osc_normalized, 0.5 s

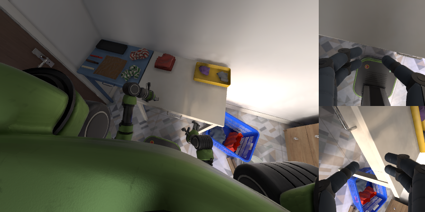R 319 -153 841, 75 1 -66, 62 -33 71, 42, tips 0 -30 146, 12 29 146, -12 29 147. L 402 184 913, 27 0 -96, 14 -99 4, 33, tips 0 26 146, 12 -24 147, -12 -24 147. Base. Camera 86 18 1610, 37 12 -92, 31 -95 0

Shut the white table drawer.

[0.007, -0.001, -0.007, 0.000, 0.000, 0.000, 0.33, 0.000, 0.000, 0.000, 0.000, 0.000, 0.000, 0.000, 0.000, 0.000, 0.000, 0.000, 0.000, 0.000, 0.000, 0.000, 0.48, 0.000, 0.000, 0.000, 0.000, 0.000, 0.000, 0.000, 0.000, 0.000, 0.000, 0.000, 0.000]
